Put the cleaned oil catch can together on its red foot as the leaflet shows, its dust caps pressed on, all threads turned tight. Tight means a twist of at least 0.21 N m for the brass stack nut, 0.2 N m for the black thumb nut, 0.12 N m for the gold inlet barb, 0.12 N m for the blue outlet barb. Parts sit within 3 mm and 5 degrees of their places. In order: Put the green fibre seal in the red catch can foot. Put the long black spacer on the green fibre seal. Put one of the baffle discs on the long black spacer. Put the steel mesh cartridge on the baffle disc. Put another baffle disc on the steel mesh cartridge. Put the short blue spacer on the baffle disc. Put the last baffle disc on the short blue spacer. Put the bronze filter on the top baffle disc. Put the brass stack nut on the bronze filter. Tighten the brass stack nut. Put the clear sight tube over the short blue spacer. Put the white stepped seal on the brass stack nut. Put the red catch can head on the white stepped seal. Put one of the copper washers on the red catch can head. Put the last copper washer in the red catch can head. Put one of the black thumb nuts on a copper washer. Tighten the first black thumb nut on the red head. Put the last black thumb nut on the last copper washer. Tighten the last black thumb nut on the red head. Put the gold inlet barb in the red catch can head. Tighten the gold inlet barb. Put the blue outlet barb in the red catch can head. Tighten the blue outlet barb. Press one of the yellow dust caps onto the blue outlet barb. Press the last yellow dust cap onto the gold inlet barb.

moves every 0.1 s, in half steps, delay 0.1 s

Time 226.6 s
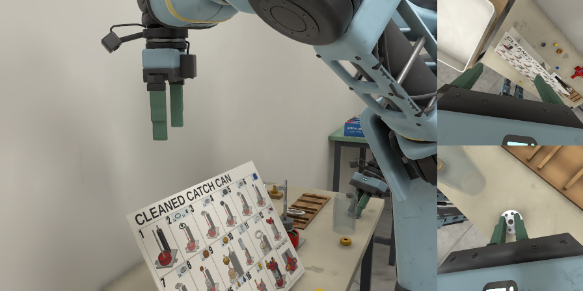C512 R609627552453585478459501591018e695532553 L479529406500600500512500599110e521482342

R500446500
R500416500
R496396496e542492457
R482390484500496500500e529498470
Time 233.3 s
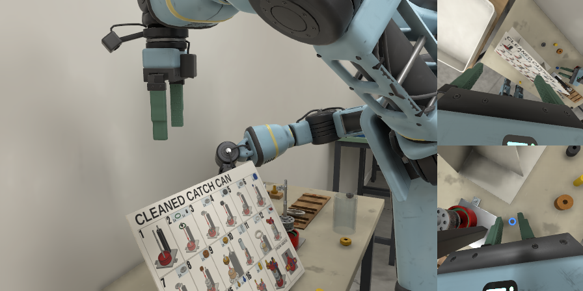C512 R510617503510585448401501484032e579551543 L479529406500600500512500599110e521482342

R500516500
R501530499
R501538499
R500536500499500501500
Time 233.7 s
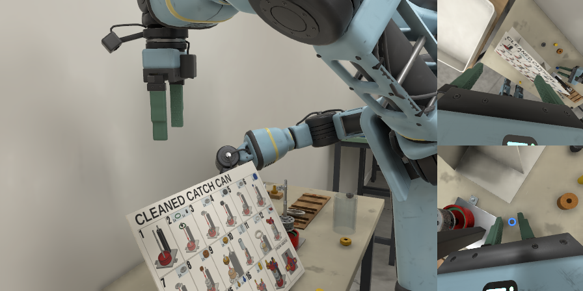C512 R510621502510585448401501484032e579553542 L479529406500600500512500599110e521482342

R500530500
R500524500
R500514500
hold
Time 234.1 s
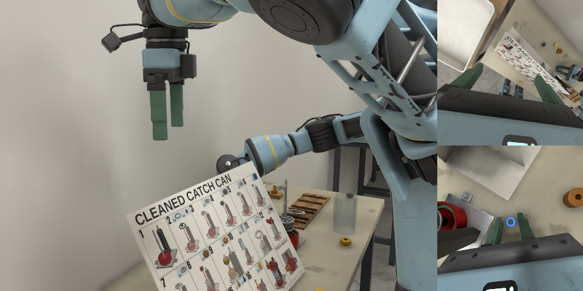C512 R510627502509584447401500483032e578557539 L479529406500600500512500599110e521482342

hold
R500500500500500500483
hold
R500500500
hold
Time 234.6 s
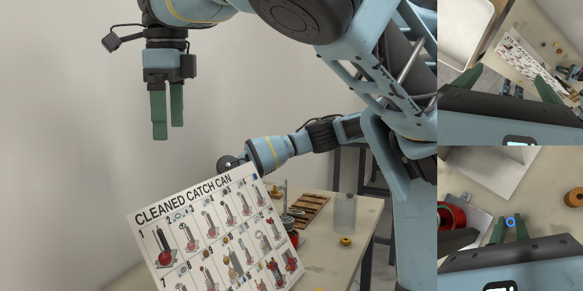C512 R510627502509584447401500483018e578557539 L479529406500600500512500599110e521482342

hold
R500500500500500500496
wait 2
R500476500
R500450500
R499418501e506450527
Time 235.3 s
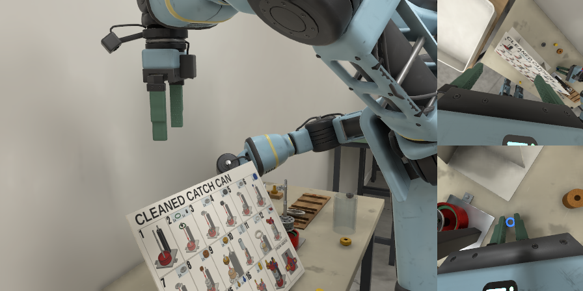C512 R510624502509584447401500483018e579556540 L479529406500600500512500599110e521482342

R503400500500502500500
R513390499500510500500
R528394498499518499500
R545404498499530499500
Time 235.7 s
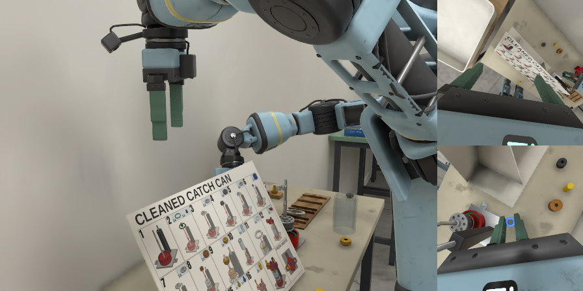C512 R512603502506585447401500488018e582545547 L479529406500600500512500599110e521482342

R561414497499542499500
R576424496500552500500
R584432495500556500500
R585436494497556500500e602450549
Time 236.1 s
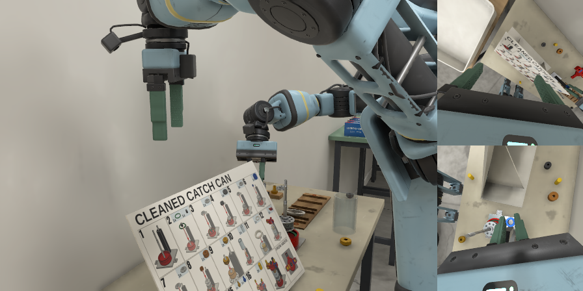C512 R525585502489585449402500521018e599535562 L479529406500600500512500599110e521482342

R581442495496552498500
R567462497499542499500
R548484498499532499500
R524508499499518499500
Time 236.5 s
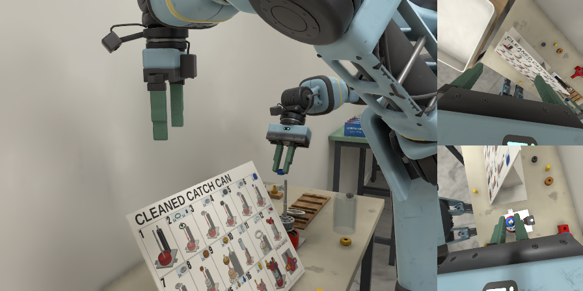C512 R541575501471585455416500554018e619526571 L479529406500600500512500599110e521482342

R507522499
R500528500501500499500
R500524500
R500514500
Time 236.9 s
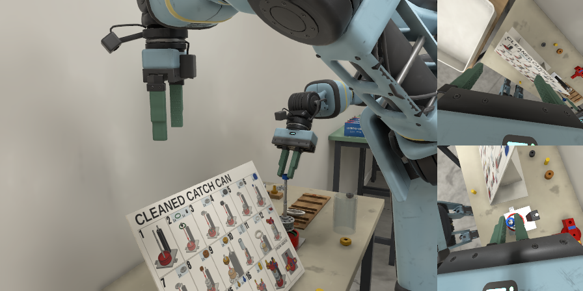C512 R543579501470585457419501558018e622527572 L479529406500600500512500599110e521482342

hold
hold
hold
R500522500
R500544500
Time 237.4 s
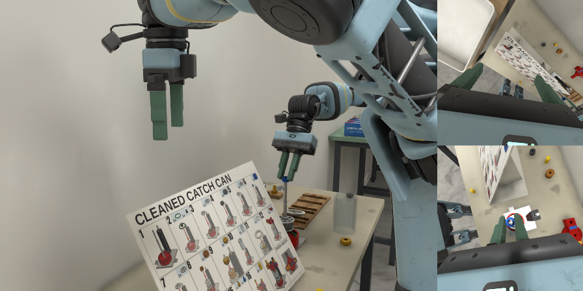C512 R543581501470585457419501558018e622528572 L479529406500600500512500599110e521482342

R501560501e496522498
R499566501e496524498
R500572500e494528497
R500570500
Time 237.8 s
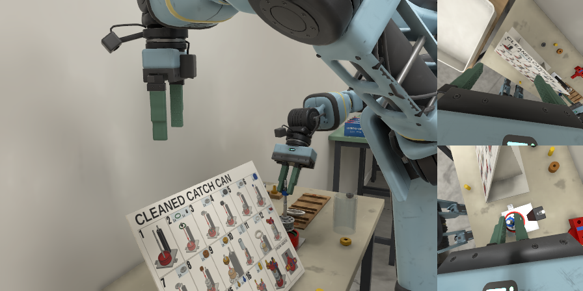C512 R543592502470585456418501558018e621532571 L479529406500600500512500599110e521482342

R501560501
R501546501
R500526500
hold
